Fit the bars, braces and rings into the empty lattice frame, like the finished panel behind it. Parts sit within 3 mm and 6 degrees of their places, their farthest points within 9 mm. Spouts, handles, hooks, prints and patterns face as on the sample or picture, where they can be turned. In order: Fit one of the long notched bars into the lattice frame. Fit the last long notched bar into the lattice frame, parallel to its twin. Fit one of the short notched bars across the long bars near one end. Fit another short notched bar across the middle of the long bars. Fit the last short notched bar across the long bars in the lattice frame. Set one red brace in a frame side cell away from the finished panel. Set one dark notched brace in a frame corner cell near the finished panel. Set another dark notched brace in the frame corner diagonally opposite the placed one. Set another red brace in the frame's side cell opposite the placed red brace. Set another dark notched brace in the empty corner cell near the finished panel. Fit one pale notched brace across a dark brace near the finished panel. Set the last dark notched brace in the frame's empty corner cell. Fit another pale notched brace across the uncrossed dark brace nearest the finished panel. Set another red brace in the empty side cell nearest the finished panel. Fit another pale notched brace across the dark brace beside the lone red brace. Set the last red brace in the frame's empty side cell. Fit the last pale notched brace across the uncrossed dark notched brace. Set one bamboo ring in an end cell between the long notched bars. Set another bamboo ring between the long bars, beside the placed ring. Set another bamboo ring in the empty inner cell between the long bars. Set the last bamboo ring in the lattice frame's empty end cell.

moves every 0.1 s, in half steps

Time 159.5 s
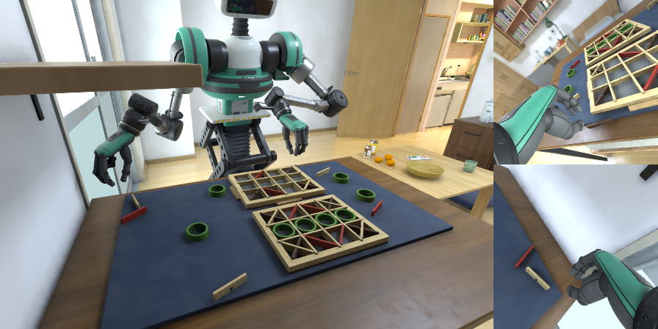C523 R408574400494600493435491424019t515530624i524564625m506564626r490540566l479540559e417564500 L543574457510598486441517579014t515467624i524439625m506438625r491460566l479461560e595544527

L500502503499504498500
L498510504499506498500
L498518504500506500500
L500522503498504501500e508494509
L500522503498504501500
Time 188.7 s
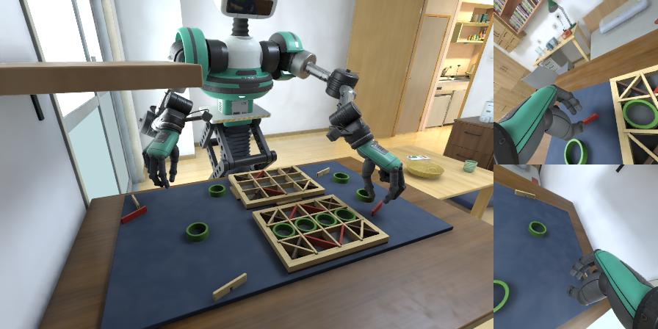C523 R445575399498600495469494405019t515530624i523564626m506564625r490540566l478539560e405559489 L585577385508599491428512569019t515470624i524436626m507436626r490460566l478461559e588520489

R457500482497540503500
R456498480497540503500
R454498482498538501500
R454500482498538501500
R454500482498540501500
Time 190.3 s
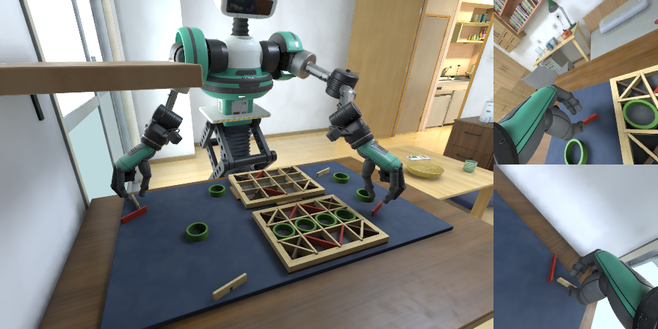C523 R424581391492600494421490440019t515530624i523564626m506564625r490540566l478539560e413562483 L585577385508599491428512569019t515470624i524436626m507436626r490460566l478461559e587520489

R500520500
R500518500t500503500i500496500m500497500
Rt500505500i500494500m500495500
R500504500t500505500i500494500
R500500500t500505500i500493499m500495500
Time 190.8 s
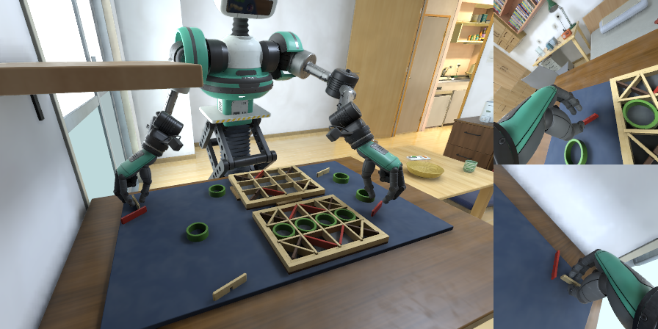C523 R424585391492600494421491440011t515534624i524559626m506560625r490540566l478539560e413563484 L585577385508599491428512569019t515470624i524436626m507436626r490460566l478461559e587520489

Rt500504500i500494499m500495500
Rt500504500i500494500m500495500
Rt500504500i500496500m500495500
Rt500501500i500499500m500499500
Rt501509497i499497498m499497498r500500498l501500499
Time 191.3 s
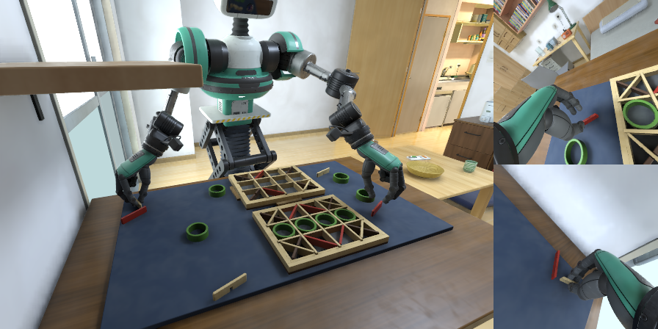C523 R424585391492600494421490440002t515537625i524553626m507555626r490540566l478539560e413563484 L585577385508599491428512569019t515470624i524436626m507436626r490460566l478461559e587520489

R500498500t502516494i498494497m499494496r500500497l501500497
R500490500t503520492i498491496m499491495
R500480500r500500497l501500497
R500470500t502519493i497489496r500500497l501500498
R503462500t502518493m500491496l500500498
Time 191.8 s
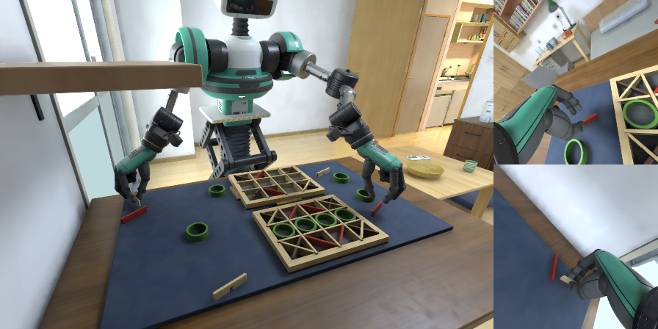C523 R424581391492600494421490440000t515539624i524553625m506555625r490540562l479539556e413563483 L585577385508599491428512569019t515470624i524436626m507436626r490460566l478461559e587520489

R518460503502498499500r500500497l500500498
R538464504500496497500
R566478506497492497500r500501497l500501498e515504481
R586490507496490495500e522506483
R594496507496488495500
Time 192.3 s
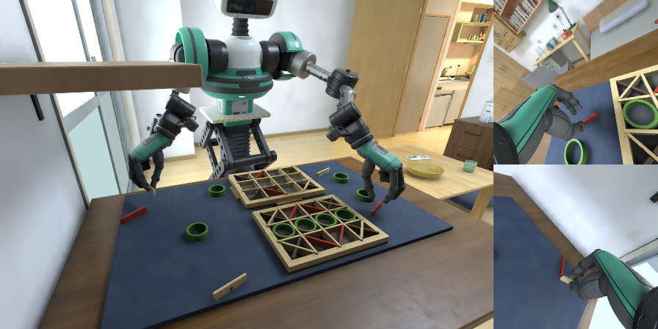C523 R437574392495600493424491436000t515539624i523553626m507554625r490541558l479540553e417563478 L585577385508599491428512569019t515470624i524436626m507436626r490460566l478461559e587520489

R597498508496486495500r500501498l500501498
R599500509495488494500
R599500509495488494500
R597500508498488494500r499501499l500501499
R596500506498488494500e542504481
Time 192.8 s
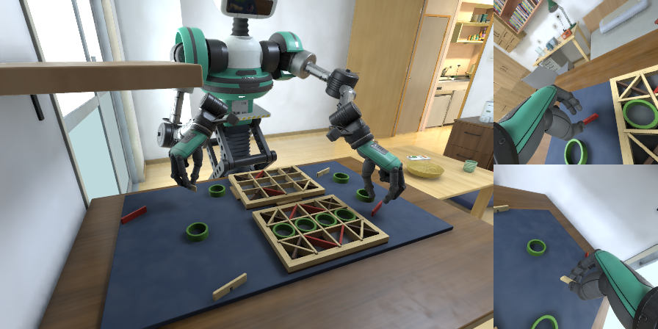C523 R464574394500599488431491428000t515539624i523553626m507554625r490542557l478542551e428566474 L585577385508599491428512569019t515470624i524436626m507436626r490460566l478461559e587520489

R597500508496486493500e541502483
R597500508496486493500
R597500508496488493500
R597498508496488493500
R597500508498486494500
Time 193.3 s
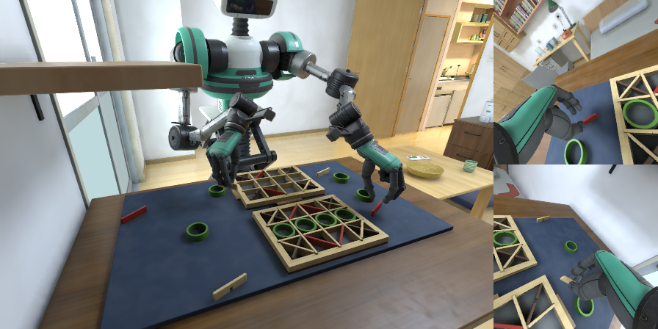C523 R487574396506599486439492421000t515539624i523553626m507554625r489542556l478542551e441566470 L585577385508599491428512569019t515470624i524436626m507436626r490460566l478461559e587520489

R592502507498488494500
R575508506498490494500
R551514503497494497500e519498497
R524512503499496498500
R507504502
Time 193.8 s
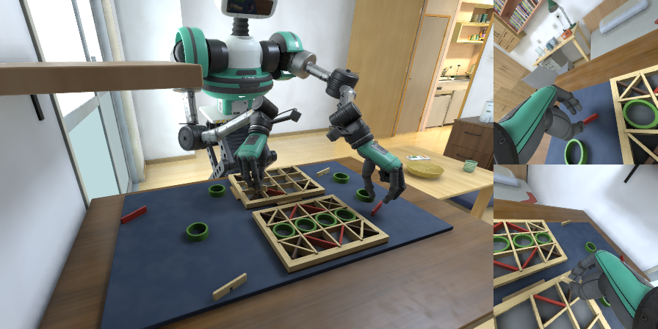C523 R507576397511598484446493416000t515539624i523553626m507554625r489542556l478542551e450565469 L585577385508599491428512569019t515470624i524436626m507436626r490460566l478461559e587520489

hold
hold
R496500498499494498500
R493502498499488496500
R494506500
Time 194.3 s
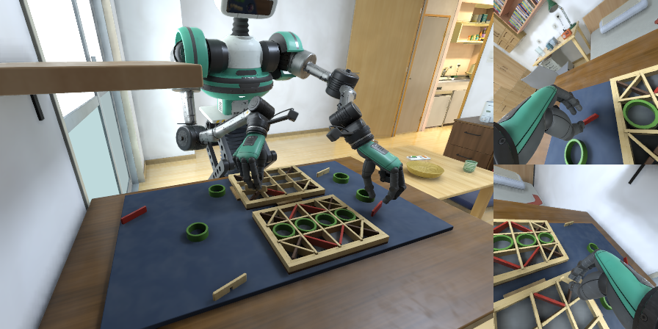C523 R507577397513598485449493414000t515539624i523553626m507554625r489542556l478542551e448566470 L585577385508599491428512569019t515470624i524436626m507436626r490460566l478461559e587520489

R497510503499496498500
R500510500
R500508500
R496504501
R494502502501502502500
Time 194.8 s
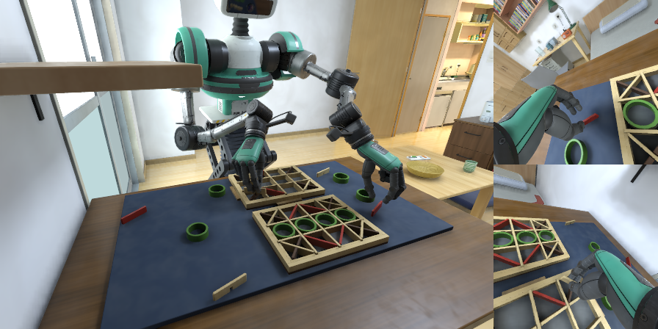C523 R506579397514598484451493413000t515539624i523553626m507554625r489542556l478542551e446566471 L585577385508599491428512569019t515470624i524436626m507436626r490460566l478461559e587520489

R498504501505500509500
R504508499509500516500
R506512498510500520500
R506512498509500519500
R504508499505500512500
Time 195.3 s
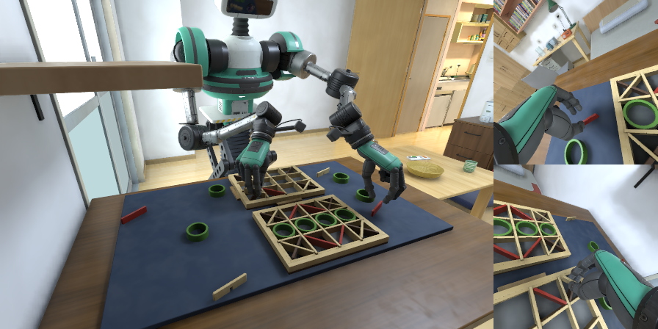C523 R507581397499600491451492413000t515539624i523553626m507554625r489542556l478542551e451565467 L585577385508599491428512569019t515470624i524436626m507436626r490460566l478461559e587520489

hold
hold
hold
R498500501t501509497i499494498m499496499
R498498501t501500500i500499500m500499500
Rt500499500i500501500m500501500
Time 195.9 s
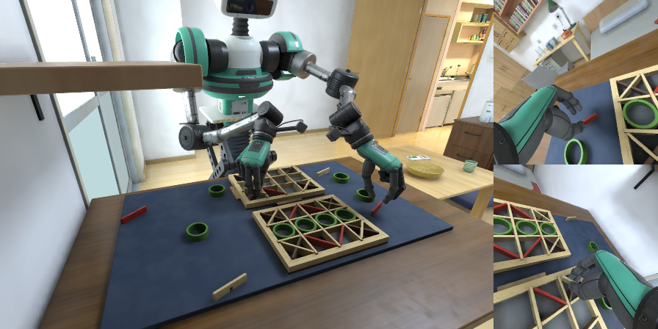C523 R507581397499600491452492413000t515538624i523553626m507554625r489542556l478542551e451564467 L585577385508599491428512569019t515470624i524436626m507436626r490460566l478461559e587520489

Rt500499500i500502500m500502500
R500500500t500499500i500503500m500502500
Rt500498500i500503500m500503500
Rt500495500i500506500m500505500r500500503l500498503
Rt500496500r500499504l500499503
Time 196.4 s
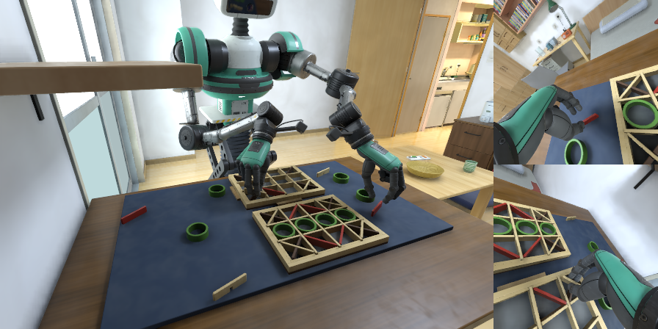C523 R507581397499600491452492413007t515535625i523557626m507557625r490542556l478542551e451564467 L585577385508599491428512569019t515470624i524436626m507436626r490460566l478461559e587520489

Rt500498500i501503500r501497504l501498506
R500492500r500499505l501499503
R500478500t500501500m499500500r500500504
R500472503503498500500r500500504l500500502
R499480508511494498500r500500502
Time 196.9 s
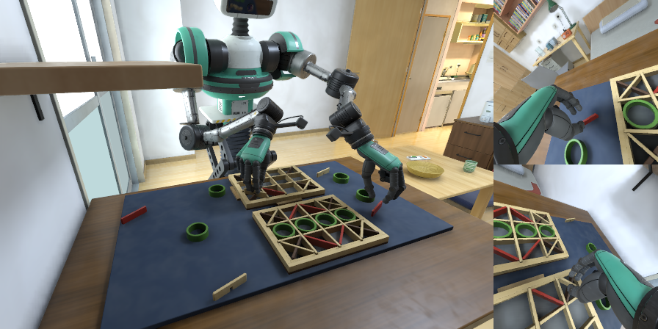C523 R507578397499600492452493413013t515533625i524561626m506561625r490541564l478540556e452564466 L585577385508599491428512569019t515470624i524436626m507436626r490460566l478461559e587520489

R501492513517492495500r500500502
R501498513519492494500l500500502
R501500513517494495500r500500501
R499506508l501500501
R500510503l501499501
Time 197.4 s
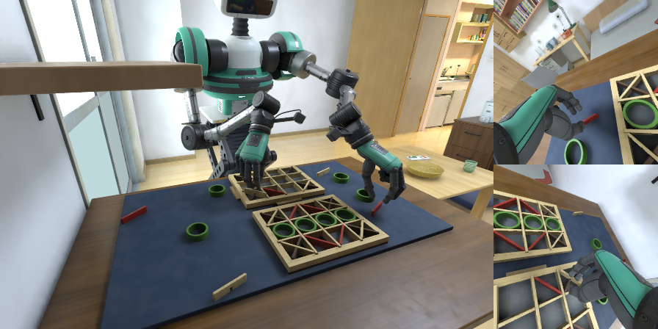C523 R507577401503600506457507410013t515533625i524561626m506561625r490540566l478540559e454564466 L585577385508599491428512569019t515470624i524436626m507436626r490460566l478461559e587520489

R500512500
R500512500
R498514501i500500499
R500516503
R500516503
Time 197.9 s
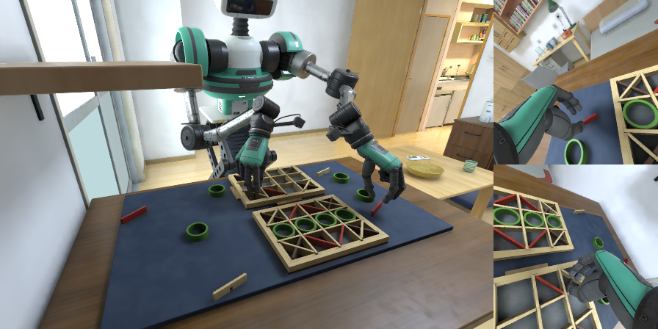C523 R507580401503600506457506410013t515533625i524561625m506561625r490540566l479539560e453564467 L585577385508599491428512569019t515470624i524436626m507436626r490460566l478461559e587520489

R501514502
hold
hold
Ri500501501
hold
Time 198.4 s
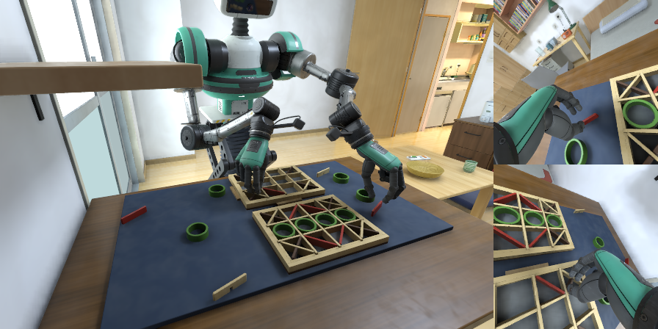C523 R507581401503600505457506410012t515533625i523559624m506560625r490540566l479539560e453565467 L585577385508599491428512569019t515470624i524436626m507436626r490460566l478461559e587520489

R500504503m501501501
R500494503e496498493
R496480501502502499500t500498500i500504501m500502500
R486468496500508500500i500502501
R472468493497516503500i500501500
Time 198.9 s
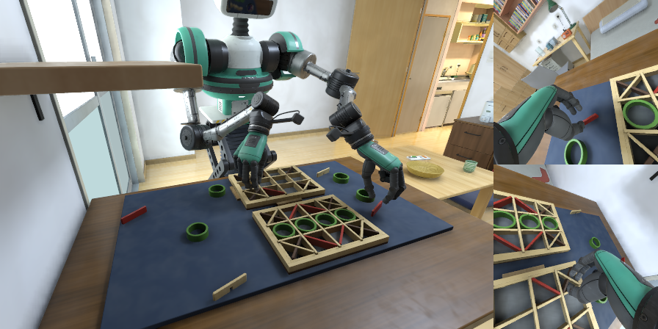C523 R505577401503600505453506412016t515532625i524563626m506562625r490540566l479539560e453564466 L585577385508599491428512569019t515470624i524436626m507436626r490460566l478461559e587520489

R457480487495526504500e508500506
R447492485494534505500e518506524
R444498485494536505500e525506531
R444500485494536505500e524504527
R443500484494536505500e523502520
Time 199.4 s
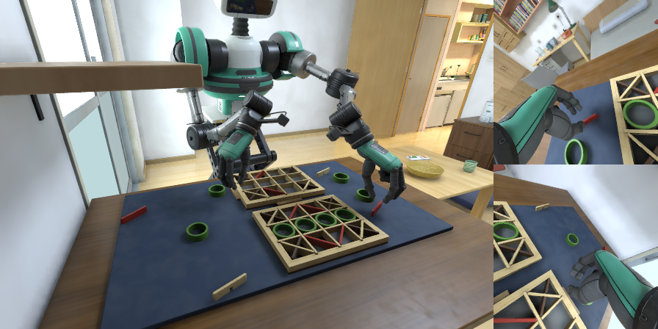C523 R492575397500600500431500428016t515531625i523562625m506562625r490540566l479539560e457565471 L585577385508599491428512569019t515470624i524436626m507436626r490460566l478461559e587520489

R443500484494536508500e523500514
R444500485495536510500e524498509
R446500484497536508500e521496503
R444500482495536507500e520494498
R444500482495536507500e522492494
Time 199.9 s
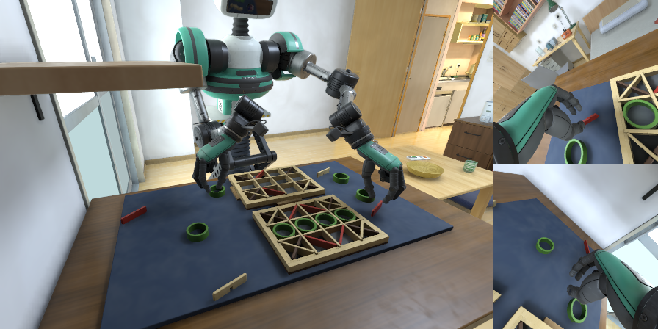C523 R475575391493600496410492458016t515531625i523562625m506562625r490540566l479539560e463564472 L585577385508599491428512569019t515470624i524436626m507436626r490460566l478461559e587520489

R443500484497536508500e522490491
R443500484498536510500e521488487
R444498482498536510500e521486481
R446500484498534510500e520486477
R444500482499534508500e517484474
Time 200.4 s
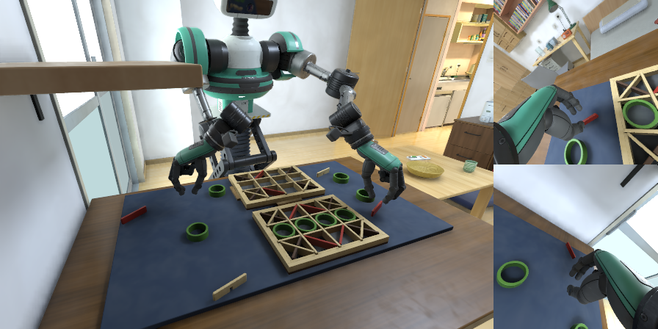C523 R460575387484599498402484489016t515531625i523562625m506562625r490540566l479539560e469561468 L585577385508599491428512569019t515470624i524436626m507436626r490460566l478461559e587520489

R444498482499536508500e518480469
R444498482499536508500e515478466
R444500482499536508500e512476463
R443500481499536508500e510474457
R443500481502534509500e507470454
